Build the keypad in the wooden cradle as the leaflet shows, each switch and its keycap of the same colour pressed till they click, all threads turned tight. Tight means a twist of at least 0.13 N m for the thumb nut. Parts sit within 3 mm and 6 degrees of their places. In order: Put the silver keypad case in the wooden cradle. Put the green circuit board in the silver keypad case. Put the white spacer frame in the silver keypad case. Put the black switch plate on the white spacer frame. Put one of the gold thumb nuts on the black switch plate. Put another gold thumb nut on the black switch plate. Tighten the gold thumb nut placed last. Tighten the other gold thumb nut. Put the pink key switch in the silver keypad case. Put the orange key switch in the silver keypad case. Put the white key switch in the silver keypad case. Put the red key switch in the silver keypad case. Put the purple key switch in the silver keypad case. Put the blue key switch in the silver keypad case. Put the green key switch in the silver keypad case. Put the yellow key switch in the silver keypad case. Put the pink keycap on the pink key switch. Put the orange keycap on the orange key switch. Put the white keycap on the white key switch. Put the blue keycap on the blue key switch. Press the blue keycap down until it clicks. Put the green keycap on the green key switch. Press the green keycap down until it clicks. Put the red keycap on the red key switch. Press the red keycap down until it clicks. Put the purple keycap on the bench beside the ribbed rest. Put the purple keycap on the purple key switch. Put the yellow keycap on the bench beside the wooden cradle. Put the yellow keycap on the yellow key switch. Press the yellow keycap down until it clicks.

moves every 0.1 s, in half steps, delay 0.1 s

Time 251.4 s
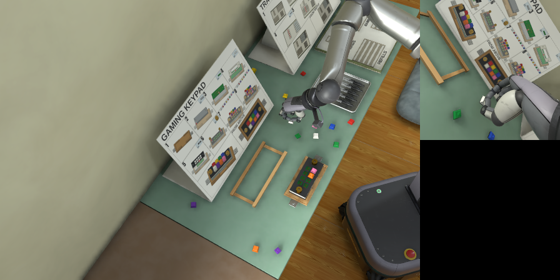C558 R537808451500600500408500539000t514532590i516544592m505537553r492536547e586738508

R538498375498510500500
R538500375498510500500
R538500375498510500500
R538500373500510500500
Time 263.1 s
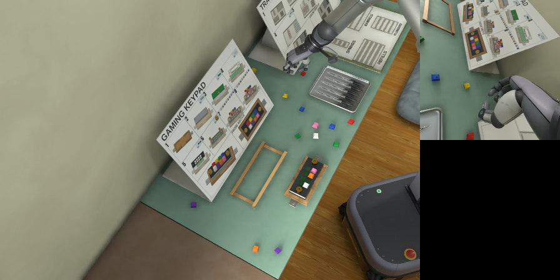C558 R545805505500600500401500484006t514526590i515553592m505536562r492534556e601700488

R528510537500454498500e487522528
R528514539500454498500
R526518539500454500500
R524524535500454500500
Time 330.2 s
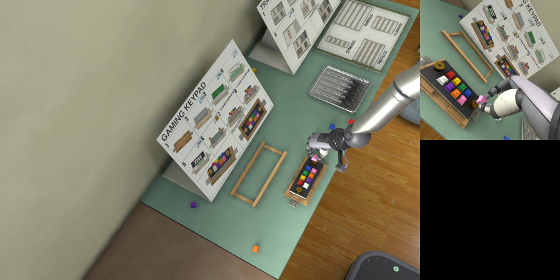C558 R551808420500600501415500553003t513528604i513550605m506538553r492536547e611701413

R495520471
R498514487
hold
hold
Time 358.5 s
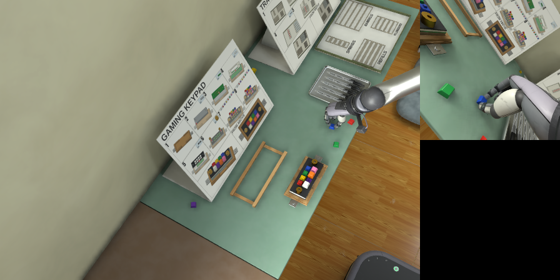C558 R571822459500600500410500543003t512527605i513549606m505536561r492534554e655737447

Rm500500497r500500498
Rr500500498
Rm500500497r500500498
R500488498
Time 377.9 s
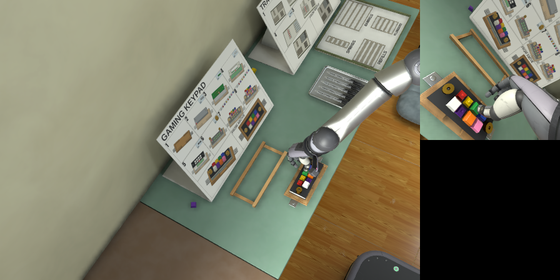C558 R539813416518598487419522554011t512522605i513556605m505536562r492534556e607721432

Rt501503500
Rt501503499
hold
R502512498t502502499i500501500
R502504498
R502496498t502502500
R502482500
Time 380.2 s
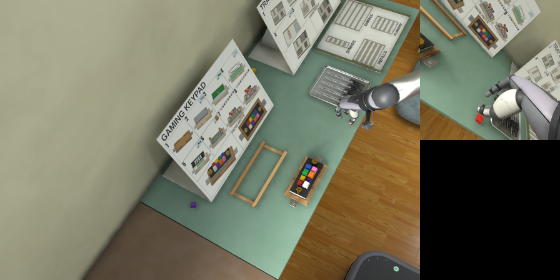C558 R581809456502600498424503565011t513522605i513556605m505536562r492534556e665730442

R532544528e486480498
R516542513e487502506
R507532507e488510508
Re493508505
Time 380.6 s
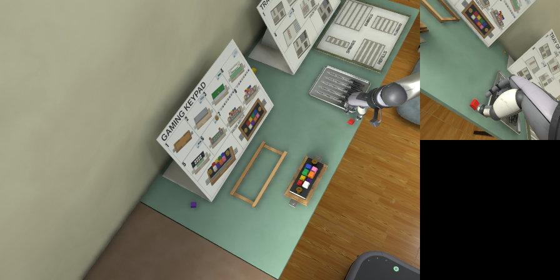C558 R587816463500600499426500567011t513522605i513556605m505536562r492534556e664726441

R498504498
R498500498
hold
hold
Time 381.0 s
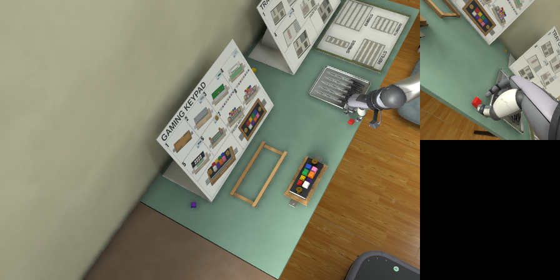C558 R587818463500600500426500567011t513522605i513556605m505536562r492534556e663727441

hold
hold
hold
R498500498
hold
hold
R498498498
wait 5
R500506498
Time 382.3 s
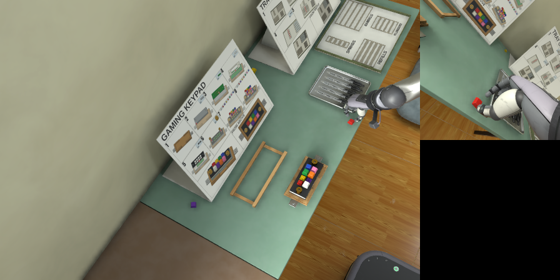C558 R587818463500600500426500567011t513522605i513556605m505536562r492534556e663727441

R500512498500498500500
R500516498
R500518498
R500514498
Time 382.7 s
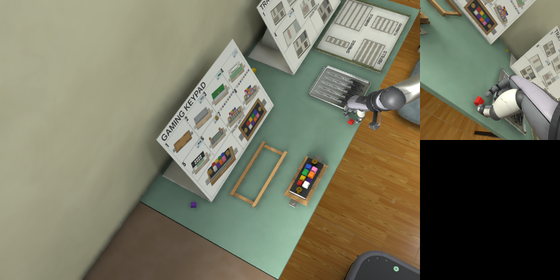C558 R587821463500600500425500566011t513522605i513556605m505536562r492534556e664729442

R498508498
R498504498
hold
hold
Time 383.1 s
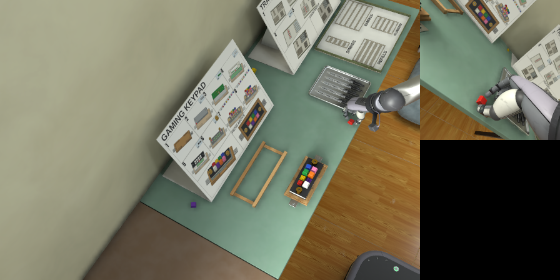C558 R587822463500600500425500566011t513522605i513556605m505536562r492534556e664731443

hold
Rt500505500i500496500
Rt500506500i500495500
Rt500506500i500495500
Rt499506500i500494500
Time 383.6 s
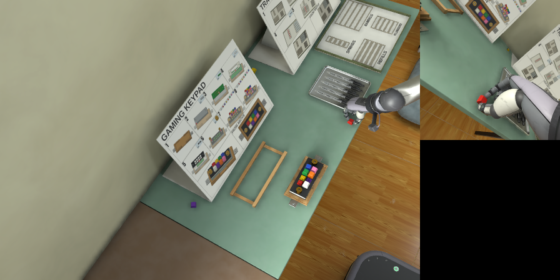C558 R587822463500600500425500566005t513527605i513553606m505536562r492534556e664731443

Rt500502499i500498499
Rt500506498i501494498m500500499r500500499
Rt501509496i502491496m500500497r500500497
Ri501491497
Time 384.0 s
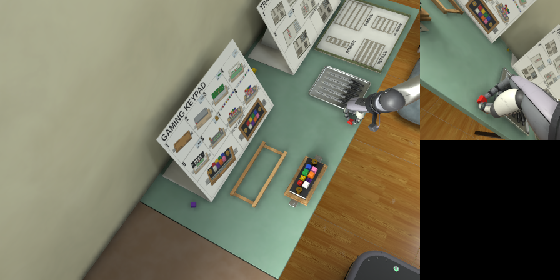C558 R587822463500600500425500566002t513528605i513551605m505537561r492534555e664731443

Rt501509497m500500497
Rm500500497r500500498
Rr500500498
Rm500500497r500500498
R500496498r500500498
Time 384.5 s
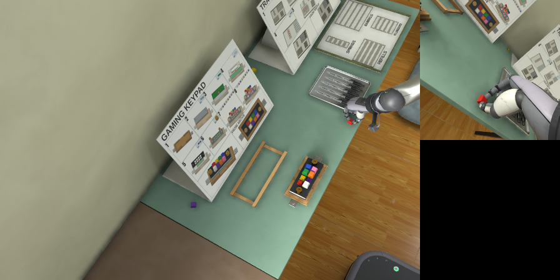C558 R587822463500600500425500566002t513529604i513551605m506537557r492534551e664731443

R500482498e491472492
R497462495m500500498r500500498e479444482
R488438486498498498500
R473422471497494495500
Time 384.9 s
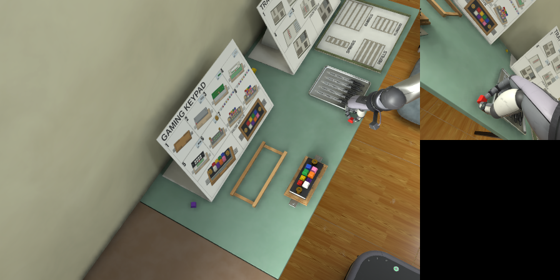C558 R587816462500600499425501566002t513529604i513551605m506537554r492534549e661723440

R452434447495494493500m500501498r500501499
R432456425493492491500
R420482409493492491500e411466487
R415494404493492491500r500501499e406480490
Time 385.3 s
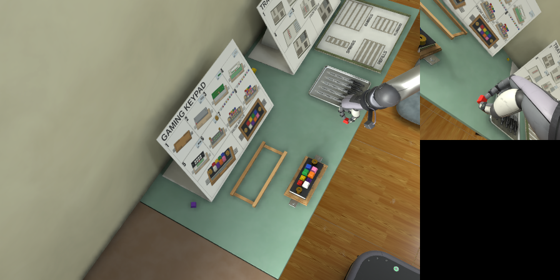C558 R577807451505600496422506563003t513529604i513551605m506538553r492535548e647710435

R415498404493492491500e403486487
R415498404493492491500
R415498402493490493500
R416500400491490492500
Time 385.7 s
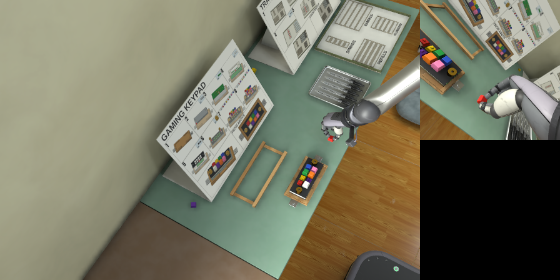C558 R562807434511599493420513558003t513529604i513551605m506538552r492535547e629707431

R415500402491492492500
R417500405493492491500
R420500409495492491500
R427502414495492493500
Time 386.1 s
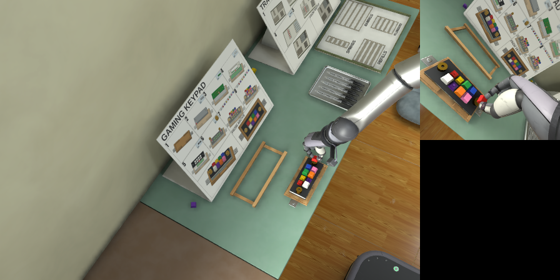C558 R547808418517598490418520554003t513529604i513551605m506538552r492535547e612708424

R440508427
R453514443
R472518465
R485518481
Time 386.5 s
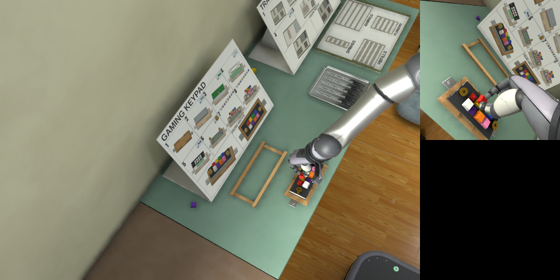C558 R539809407520597489417523551003t513529604i513551605m506538552r492535547e604710420

R495514493
R498506498
hold
hold
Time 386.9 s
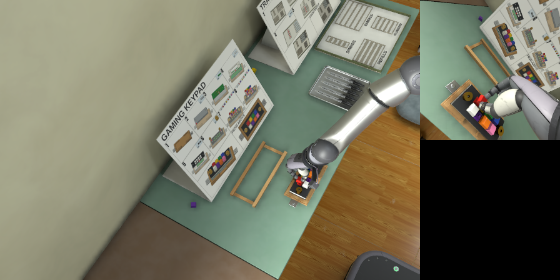C558 R537812406519597488417522551003t513529604i513551605m506538552r492535547e600712418

hold
hold
hold
R502498498
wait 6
R502498498500508500500
R503500496500516500500
R503502496500516500500
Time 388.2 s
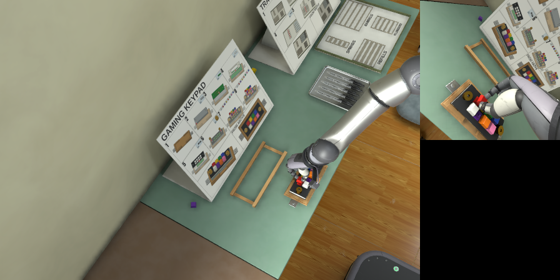C558 R538812406519597488419522553003t513529604i513551605m506538552r492535547e600712418

R501504496
hold
R500502498
hold
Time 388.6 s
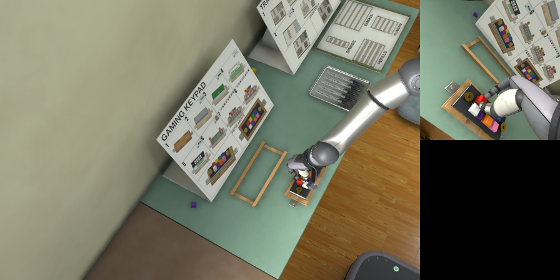C558 R538812406518597487422522558003t513529604i513551605m506538552r492535547e600712417

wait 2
Rt501504499i501496499
Rt499500500i500499500
Rt500498500i500501500
Rt500497500i500503500
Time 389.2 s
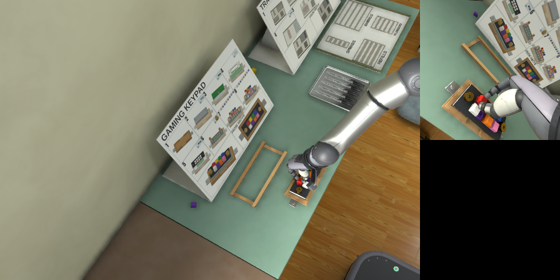C558 R538812406518597487422522558005t513527604i513552605m506538552r492535547e600712417

hold
hold
Rt500499500m500499504r500499503
Rt500499500m500499505r500499504
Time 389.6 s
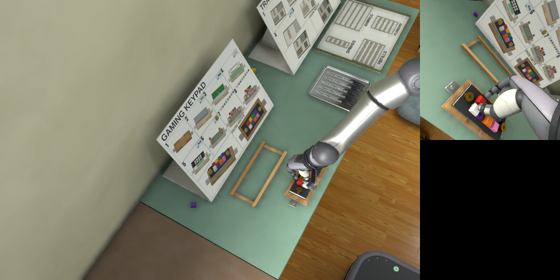C558 R538812406518597487422522558008t513525604i513554605m506537553r492535548e600712417

R500496500m500500506r500499505
Rt500499500i500501500m500500505r500499505
R500494500t500499500m499500504
R498492500
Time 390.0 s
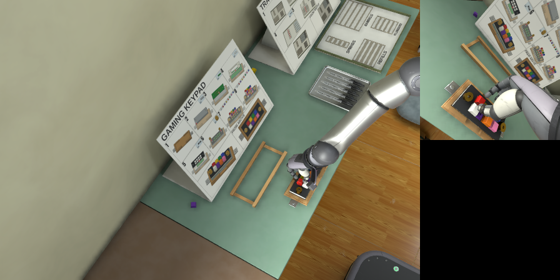C558 R538812406518597487422522558009t513524604i513555605m506537560r492534554e600712417

R491492505m500500502r500500501
R482494511
R480498513
R486500508
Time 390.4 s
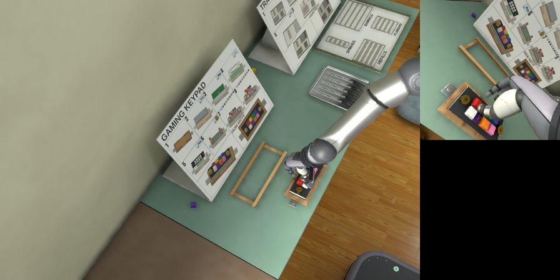C558 R536811408518597487422523558009t513524604i513555605m506537562r492534555e600713418

R493498503
hold
hold
hold
hold
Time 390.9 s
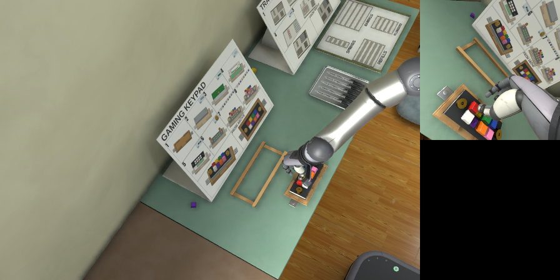C558 R535811408518597487422522558009t513524604i513555605m506537562r492534555e599713418

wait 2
R500506498
R501514496
R500518498
R500516498
R500512498
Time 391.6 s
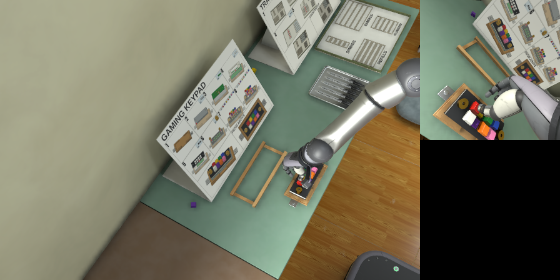C558 R534813408518597487422522558010t512523604i513555605m506537562r492534555e598714418

R500514498
hold
hold
hold
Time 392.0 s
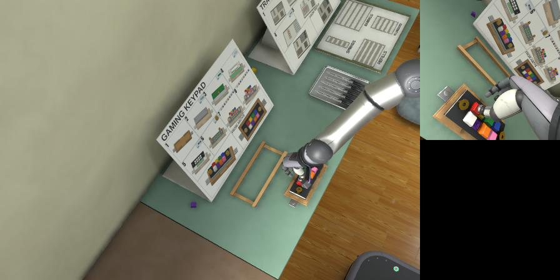C558 R534813408518597486422523558011t512522604i513555605m506537562r492534555e598715418

R502504498t501500501i499501500
R502496498
R502484498t502500501
R502470498
R502462498
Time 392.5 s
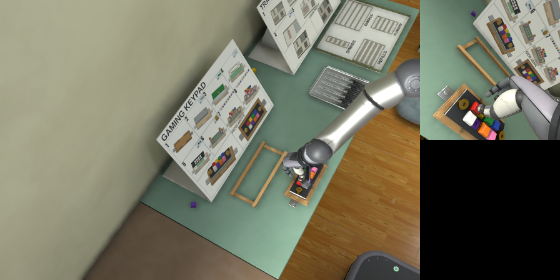C558 R534812408518597487422523558011t513523605i512556605m506537562r492534555e599713418

R502462498t499499499
R500462500
R500464498
R500468498
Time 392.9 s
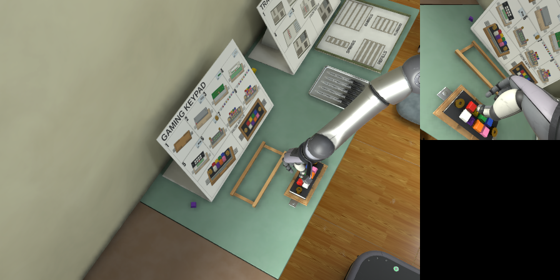C558 R535805408518597487422522558012t513522604i512556605m506537562r492534555e603711419

R500478498
R500488498
hold
hold
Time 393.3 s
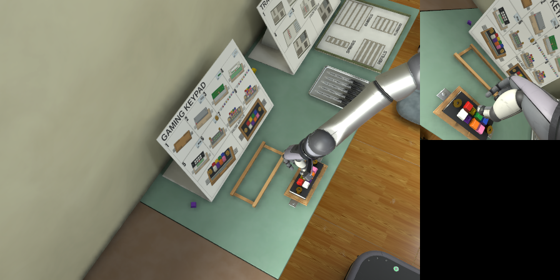C558 R535802408518597487422522558012t512522604i512556605m506537562r492534555e604710419

R500498498
hold
B501500501
B505497509
B512492524
B521486540
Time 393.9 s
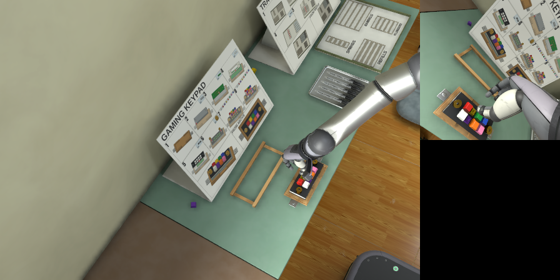C558 R533801407518598487420522556012t512522604i512556605m506537562r492534555e600710421

B529482554
B534480563
B536479568
B536479568
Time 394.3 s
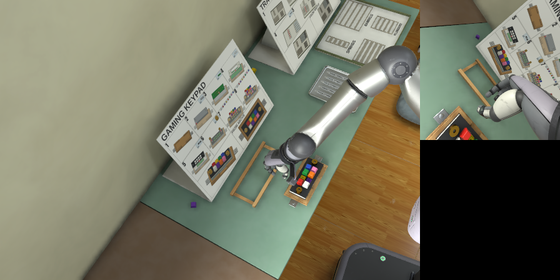C558 R515802403520597490412522542012t512522604i512556605m506537562r492534555e578710427

B533480563
B527483552
B520488538
B512493522
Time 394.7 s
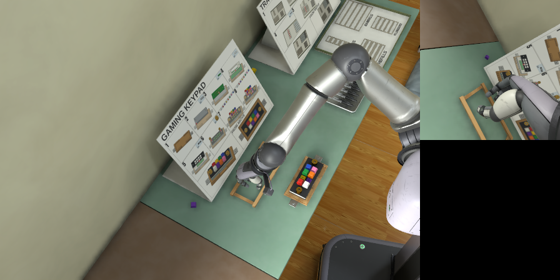C558 R498802395522597494406523526012t512522604i512556605m506537562r492534555e558710430

hold
hold
hold
hold
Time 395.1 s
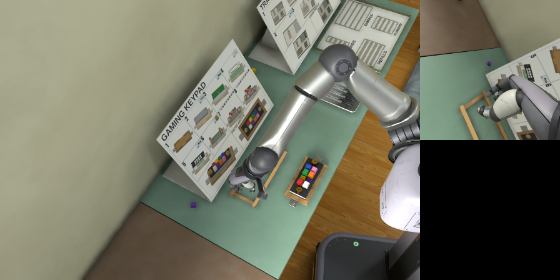C558 R496802393522597495406522524012t512522604i512556605m506537562r492534555e556710429

hold
hold
hold
hold
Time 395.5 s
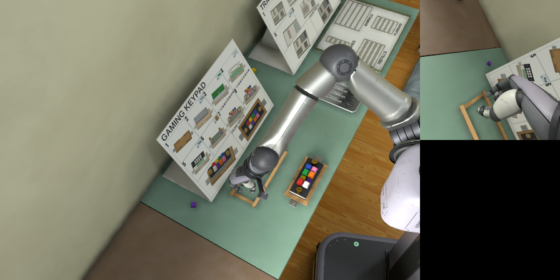C558 R496802393522597494406522524012t512522604i512556605m506537562r492534555e556710430

R485502493502498500500
R465506490506496503500
R440512482513490506500
R423514477523482510500
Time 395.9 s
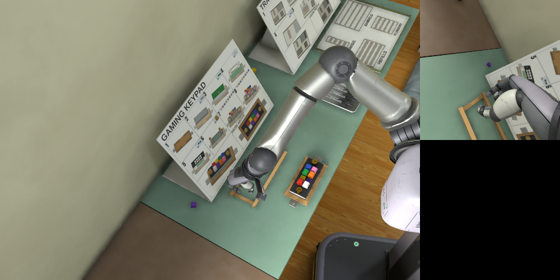C558 R494802393521598496405522524012t512522604i512556605m506537562r492534555e555711428

R409518472530478515500
R401518473533476518500
R397518476535476520500
R395518486533476520500
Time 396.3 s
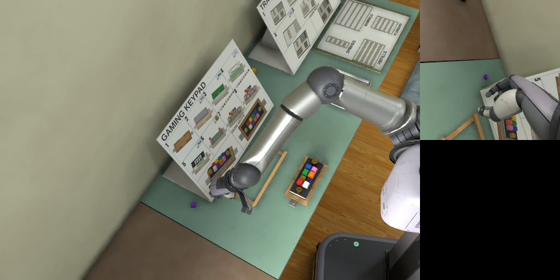C558 R476806389512598516401510513012t512522604i512556605m506537562r492534555e545721415

R396518504526482517500
R405522522514488511500
R430536529
R457550523501498504500
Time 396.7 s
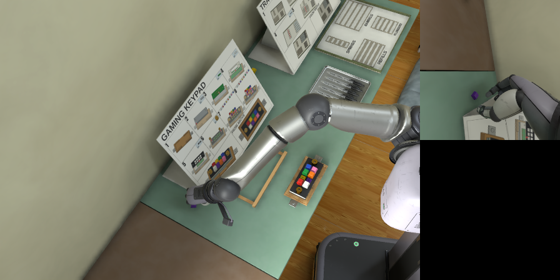C558 R460809389503595530400502504012t512522604i512556605m506537562r492534555e540731409

R482548511
R493536503
R500518500
hold
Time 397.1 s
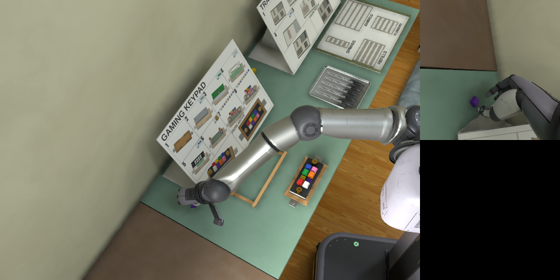C558 R454817392501595530400500504012t512522604i512556605m506537562r492534555e537740408

hold
R502500498
hold
hold
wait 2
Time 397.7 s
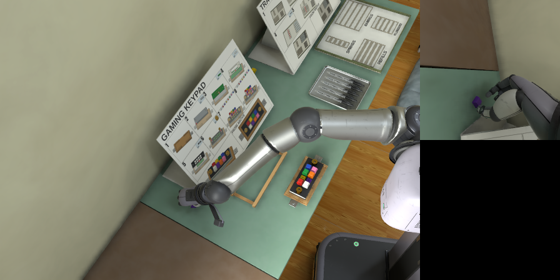C558 R454818392501595530400500504012t512522604i512556605m506537562r492534555e537741408

hold
R504504501500498500500
R506510501500496500500
R506514503
R503514505
R501512504
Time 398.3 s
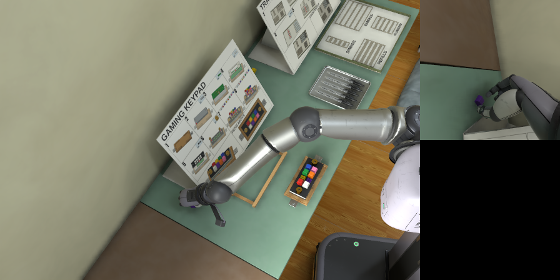C558 R455820393501595530400500502012t512522604i512556605m506537562r492534555e537741408

R502508502
hold
hold
hold
Rt500504500i500495500
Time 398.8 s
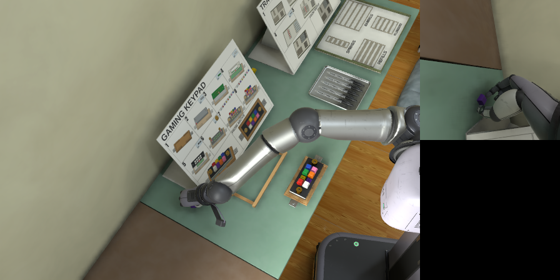C558 R455822393501595530400500502012t512522604i512556605m506537562r492534555e537743409

R500498500t500505500
Ri501494500
Rt500504500i501494500
Rt500504500i501494500
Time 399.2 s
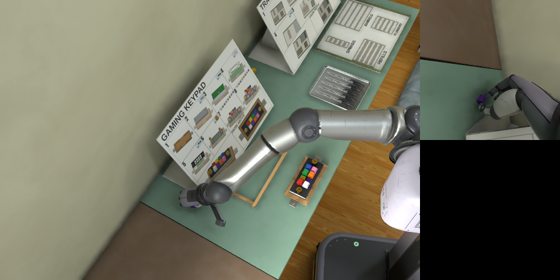C558 R454822394501595530400500502005t513526604i513551606m506537562r492534555e537743409

R502498498t500501500i500498499
Rt501505499i501494498m500500499
Rt501508497i501491496m500500497r500500497
Ri501492497
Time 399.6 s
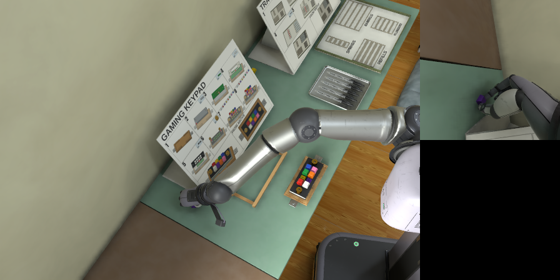C558 R454822393501595530400500502003t513527605i513549605m506537561r492534554e537743409

Rt501509497i502491497m500500497
Ri501492498m500500497r500500498
Rr500500498
Rm500500497r500500498
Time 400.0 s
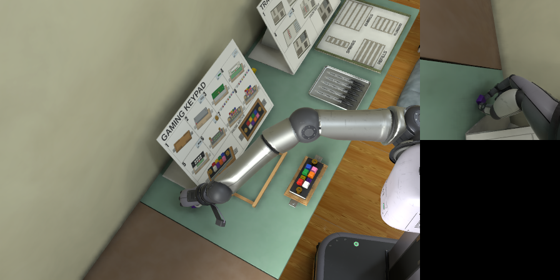C558 R455822393501595530400500502003t513527604i513548606m506537557r492534551e537743409

hold
R502496500m500500498r500500498
R502480498m500500498
R505458497
R518430489m500501498r500501499e514438500
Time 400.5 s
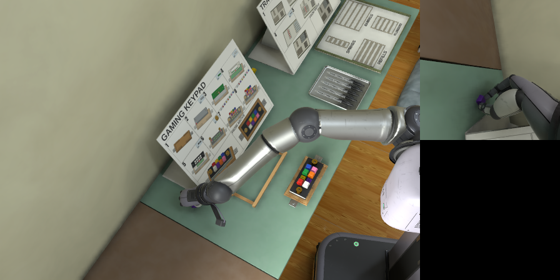C558 R454820393501595530400500502003t513527604i513548606m506537554r492534549e537741409

R538414480502502500500e522416500
R572432468502508500500e532404491
R604462463500516500500r499501499
R627488471500526498500
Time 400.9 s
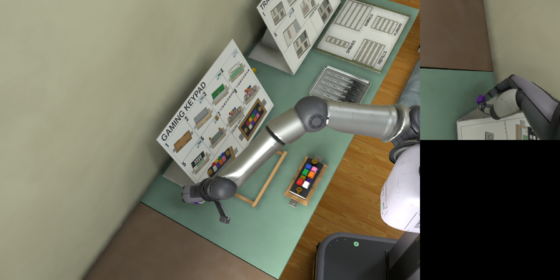C558 R460809390501595531400499503003t513527604i513548606m506538553r492535548e541729409

R637498483500534498500
R639500493500538498500
R640500498500540500500
R640500498500540500500e541448473
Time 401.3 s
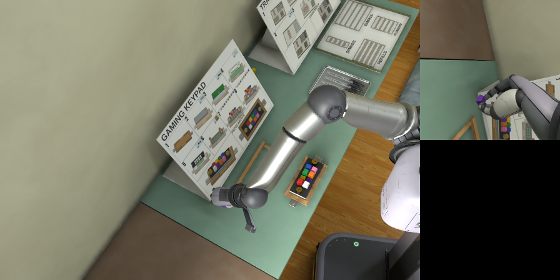C558 R483807386506595530402500521003t513527604i513548606m506538553r491535547e548715405

R638502497500540498500e538456470
R630514498500538498500
R618530498502534498500e507494483
R585548498502524498500e483520493
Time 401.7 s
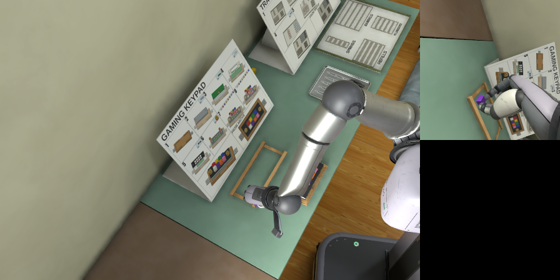C558 R507808386512595527410499543003t513527604i513548606m506538553r491535547e554707400

R553558499500514498500e467540504
R525554498e464546508
R511540498e472538509
R504522499e483522507
